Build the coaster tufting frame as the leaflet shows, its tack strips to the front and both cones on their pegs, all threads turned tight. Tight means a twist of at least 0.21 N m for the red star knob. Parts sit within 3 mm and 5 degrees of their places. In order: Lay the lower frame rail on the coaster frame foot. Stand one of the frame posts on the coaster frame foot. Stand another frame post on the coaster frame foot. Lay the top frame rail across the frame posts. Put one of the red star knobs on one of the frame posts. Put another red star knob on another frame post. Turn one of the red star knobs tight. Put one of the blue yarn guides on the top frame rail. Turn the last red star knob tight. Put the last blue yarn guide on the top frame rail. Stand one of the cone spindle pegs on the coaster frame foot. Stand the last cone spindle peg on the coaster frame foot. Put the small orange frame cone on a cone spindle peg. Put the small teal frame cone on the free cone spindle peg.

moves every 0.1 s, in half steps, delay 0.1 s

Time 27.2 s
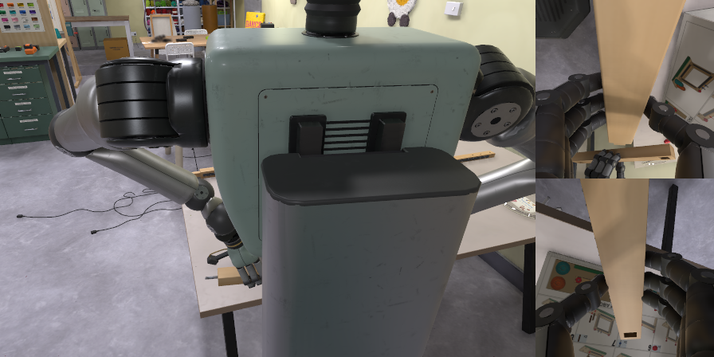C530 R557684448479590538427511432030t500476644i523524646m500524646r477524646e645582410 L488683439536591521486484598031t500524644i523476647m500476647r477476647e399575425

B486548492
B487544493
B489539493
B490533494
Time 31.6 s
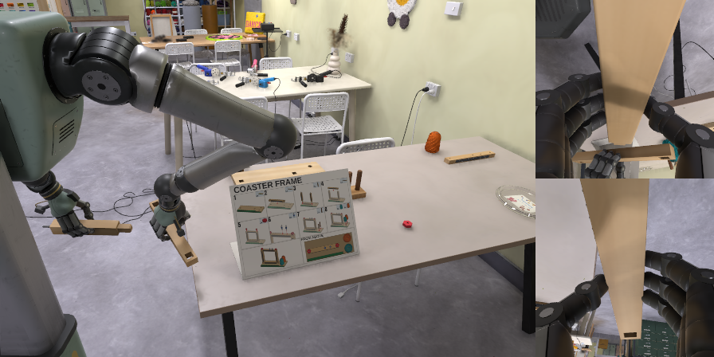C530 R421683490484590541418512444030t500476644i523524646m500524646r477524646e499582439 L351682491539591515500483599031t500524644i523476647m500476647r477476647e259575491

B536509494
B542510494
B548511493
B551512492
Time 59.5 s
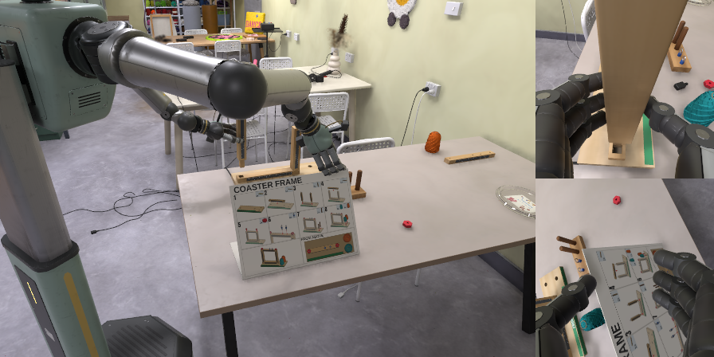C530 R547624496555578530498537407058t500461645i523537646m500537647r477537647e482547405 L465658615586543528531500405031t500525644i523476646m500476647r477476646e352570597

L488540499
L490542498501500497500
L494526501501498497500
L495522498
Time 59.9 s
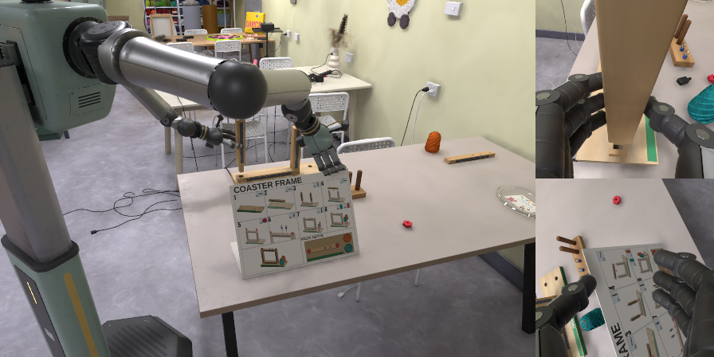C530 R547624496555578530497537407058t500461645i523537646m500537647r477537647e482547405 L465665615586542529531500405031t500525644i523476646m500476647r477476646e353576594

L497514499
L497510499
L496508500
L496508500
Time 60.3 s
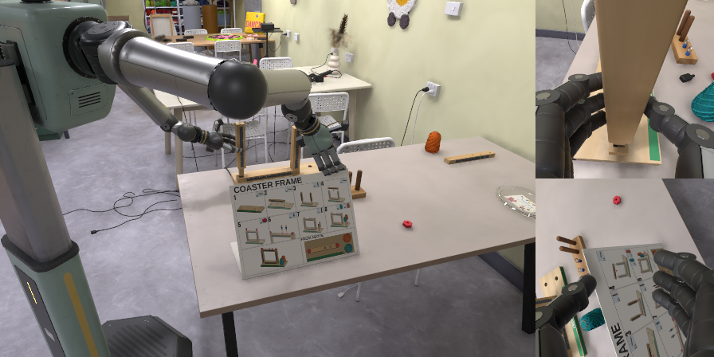C530 R547624496555578530497537407058t500461645i523537646m500537647r477537647e482547405 L464669615586542529532500405031t500525644i523476646m500476647r477476646e354580592

L497508499
L497504499
hold
hold
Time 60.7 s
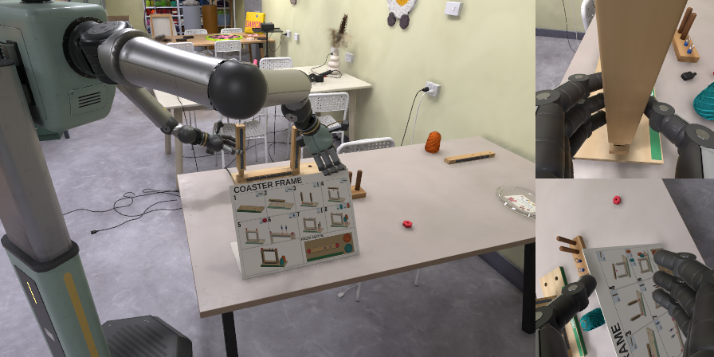C530 R547624496555578530497537407058t500461645i523537646m500537647r477537647e482547405 L464672615586542529532500405031t500525644i523476646m500476647r477476646e354582591

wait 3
L497494499
hold
hold
L496498500
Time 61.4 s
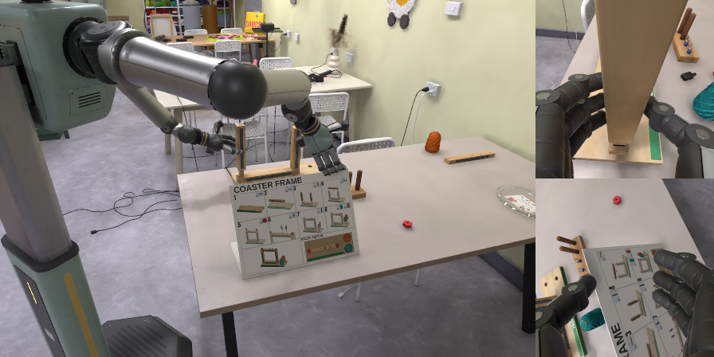C530 R547624496555578530498537407058t500461645i523537646m500537647r477537647e482547405 L464671615586542529532500405031t500525644i523476646m500476647r477476646e354581591

hold
L496500500
L497504499
L497508499
L497508499
L495504498
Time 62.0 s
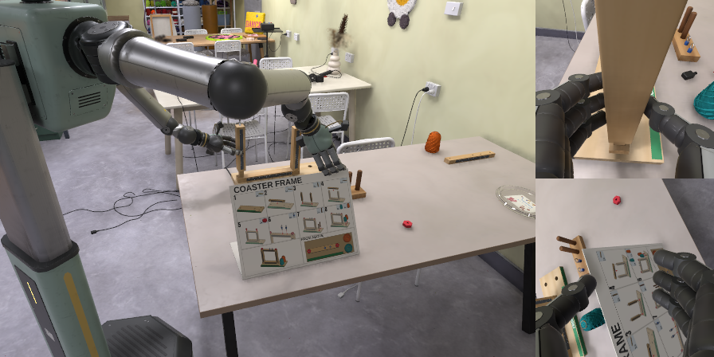C530 R547624496555578530497537407058t500461645i523537646m500537647r477537647e482547405 L464673615586542529532500405031t500525644i523476646m500476647r477476646e354583590

L495500498
hold
hold
hold
L497508499
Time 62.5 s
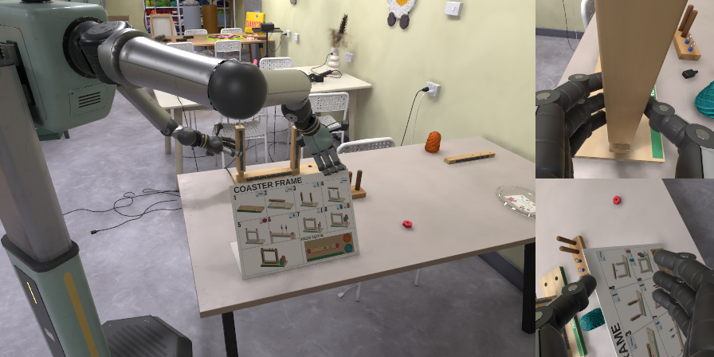C530 R547624496555578530497537407058t500461645i523537646m500537647r477537647e482547405 L464674615586542529532501405031t500525644i523476646m500476647r477476646e354584589

L497518499500502500500
L497520499
L497518499
L497514499
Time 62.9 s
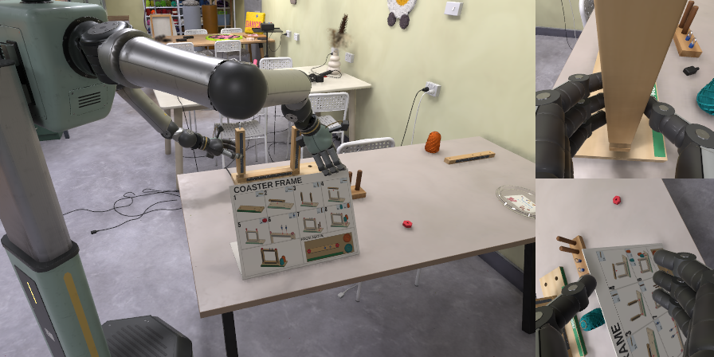C530 R547624496555578530497537407058t500461645i523537646m500537647r477537647e482547405 L464677615586542528531501405031t500525644i523476646m500476647r477476646e355587587

L496510500
L496504500
hold
hold
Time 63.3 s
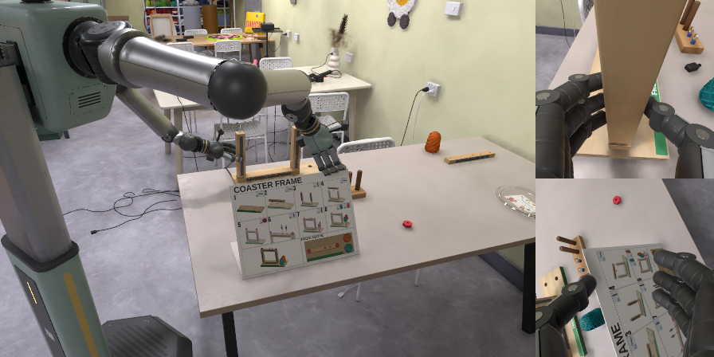C530 R547624496555578530497537407058t500461645i523537646m500537647r477537647e482547405 L464680615586542528531500405031t500525644i523476646m500476647r477476646e356590584

L497498499t500490498i500505499m500506499r500505499
Lt500501500i500501500m500501500r500501500
Li500499500m500499500r500499500
hold
Lt500500499i500499500m500499500r500499500
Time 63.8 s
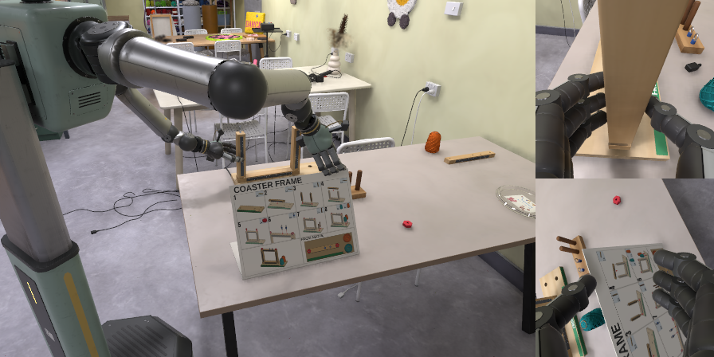C530 R547624496555578530498537407058t500461645i523537646m500537647r477537647e482547405 L464680615586542528531501405034t500527645i523475647m500475647r477475647e356590584

L495496498i500499500m500498500r500499500
L482490495t500504500i500495500m500495500r500495500
L470484492t500509500i500492500m500492500r500492500
L452478486t500512500i500490500m500490500r500490500
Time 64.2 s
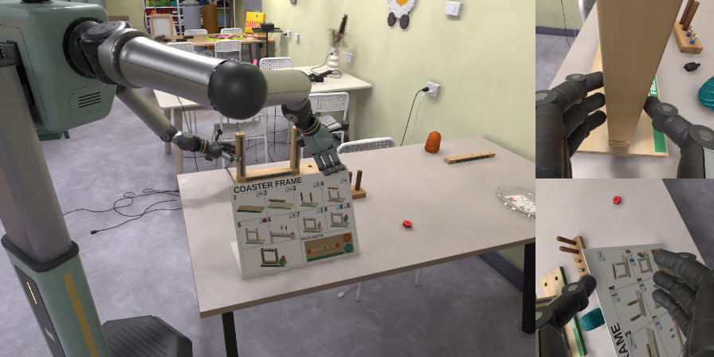C530 R547624496555578530497537407058t500461645i523537646m500537647r477537647e482547405 L462679614586542529531501405039t500528645i523472647m500472647r477472647e355589585

L439466481501500502500t500509500i500492500
L445438485498500510500r500495500
L463410490495502518500
L484392494492502526500e481368555
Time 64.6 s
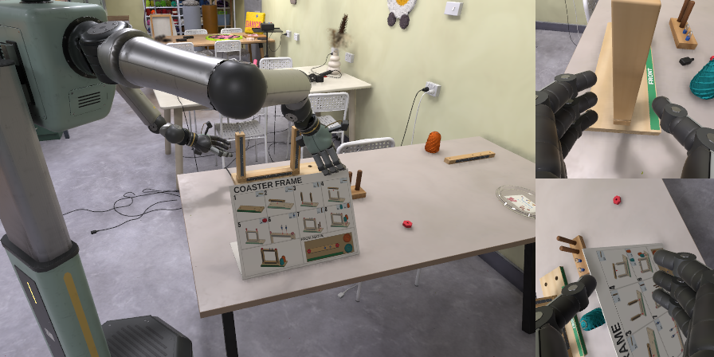C530 R546624496555578530498537407058t500461645i523537646m500537647r477537647e482547405 L451669611584546529532501405057t500538645i523464647m500464647r477464647e347577597

L499384498490502531500e491362539
L508384503491500533500e503370521
L511384504491500533500e512382508
L511392504491500528500e515398495
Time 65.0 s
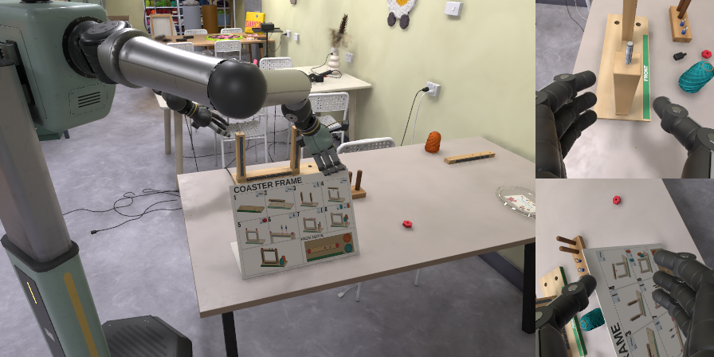C530 R547624496555578530497537407058t500461645i523537646m500537647r477537647e482546405 L451645610572565524531501405058t500538645i523463647m500463647r477463647e344549606

L511402506493500523500e519416489
L503444503495500513500e516454491
L501476502
hold
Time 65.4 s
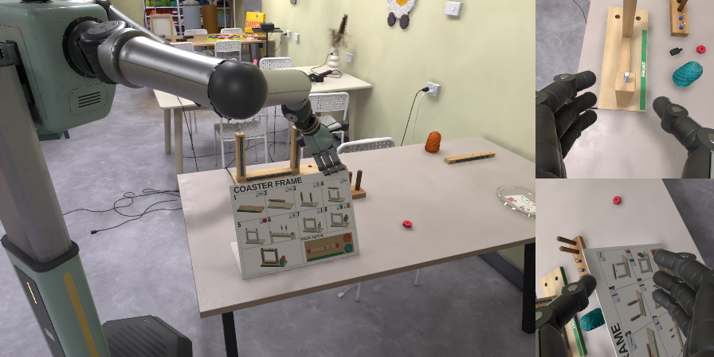C530 R547624496555578530497537407058t500461645i523537646m500537647r477537647e482546405 L453630611563575521530501405058t500538645i523463647m500463647r477463647e346532605

hold
hold
hold
B498498501
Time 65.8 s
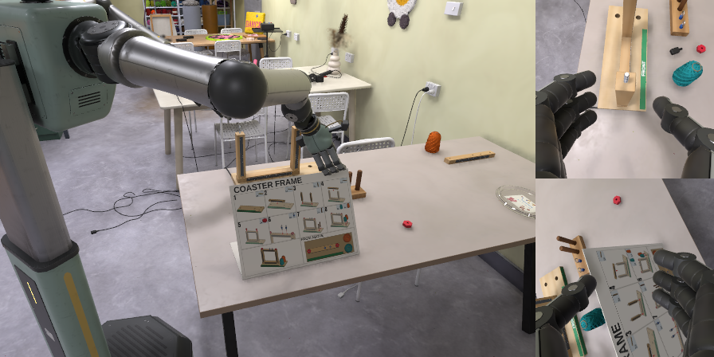C530 R547624496555578530498537407058t500461645i523537646m500537647r477537647e482546405 L453630611563575521530501405058t500538645i523463647m500463647r477463647e346532605

B493494503
B486488506
B479481510
B473474513
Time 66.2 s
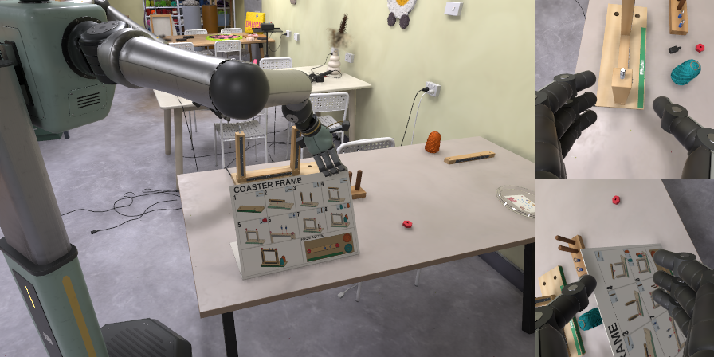C530 R547624494554578530499537407058t500461645i523537646m500537647r477537647e483547402 L452630608563575521532500405058t500538645i523463647m500463647r477463647e345531601

B466468516
B461464519
B457461521
B455458523
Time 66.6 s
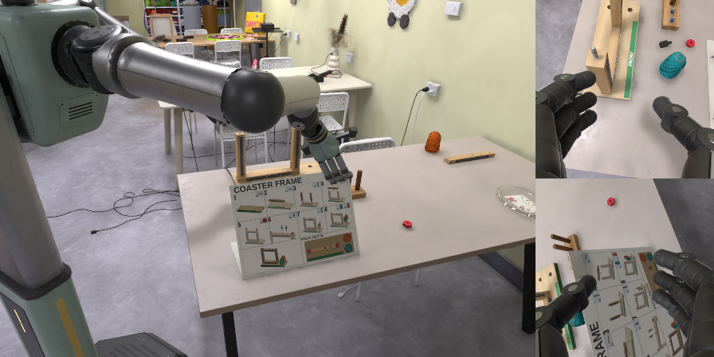C530 R549624482553578533504537407058t500461645i523537646m500537647r477537647e489547389 L448629591562575525537501407058t500538645i523463647m500463647r477463647e342531581

B452455524
B451453525
B450452525
B451454524
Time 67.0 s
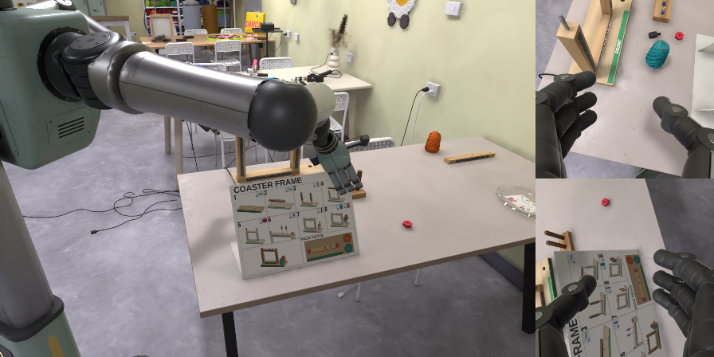C530 R553624469550578537510537408058t500461645i523537646m500537647r477537647e500546372 L444630570560575529543501410058t500538645i523463647m500463647r477463647e339532552

B452456523
B455458522
B459462520
B464467518
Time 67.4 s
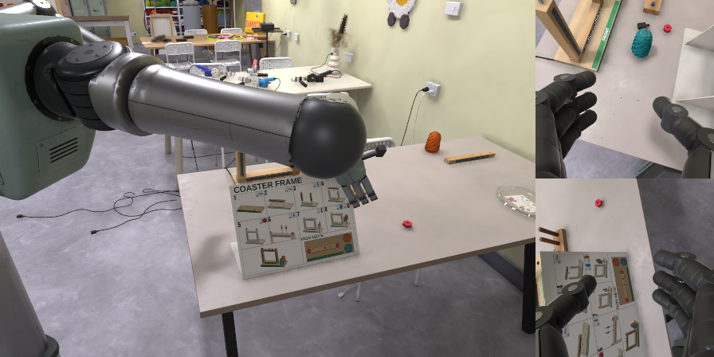C530 R557624454547578541517537409058t500461645i523537646m500537647r477537647e512546355 L442629548557575533549501413058t500538645i523463647m500463647r477463647e338532523

B470472515
B476477512
B483485508
B490491505
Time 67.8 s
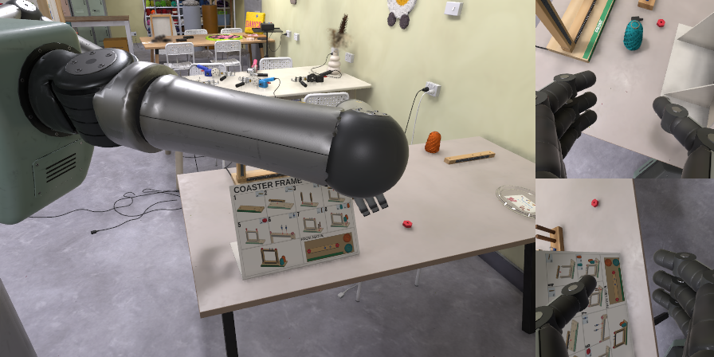C530 R561624446545578543521537410058t500461645i523537646m500537647r477537647e520546344 L442629535556575536553501415058t500538645i523463647m500463647r477463647e339532504

B496495502
B498493502
B497485504
B495474507
